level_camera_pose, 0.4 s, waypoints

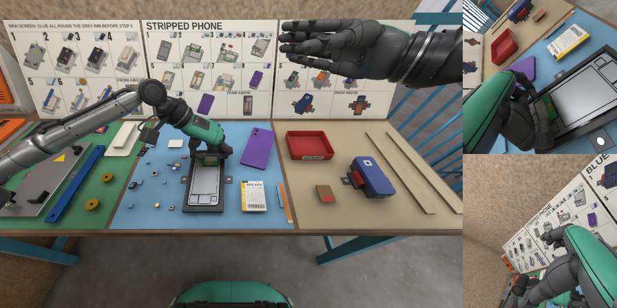R 99 83 299, -100 1 0, 1 10 100, 96, tips 15 -12 123, 21 106 124, 4 106 125, -13 107 122, -28 104 102. L -56 375 298, 0 100 0, -100 0 2, 22, tips 17 -21 107, 17 -72 107, 6 -44 65, -10 -42 58, -22 -41 53. Base. Head 0 38. Camera 1220, 0 76 64, 100 0 0
R525521325400501500501510600096t500500500i500500500m500500500r500500500l500500500 L486594324500600500400500502022t500500500i500500500m500500500r500500500l500500500 B500500500 E500500

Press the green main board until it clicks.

L486593325500600500400500502022m500501508r500502507l500502506
